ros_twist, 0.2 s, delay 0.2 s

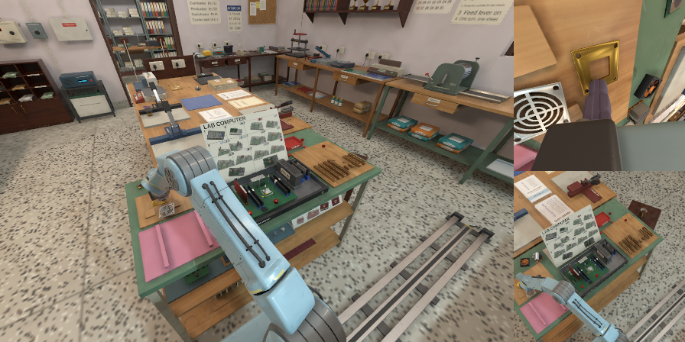R 763 161 27, 52 3 -85, 85 7 52, 0. Base. Camera 13 139 665, 67 -41 -62, -52 -85 0

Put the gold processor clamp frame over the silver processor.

twist: {linear: {x: -0.002, y: 0.006, z: 0.030}, angular: {x: 0.03, y: 0.08, z: -0.02}}
gripper: {position: 0.000}
cmd_vel: {linear: {x: 0.000, y: 0.000}, angular: {z: 0.00}}
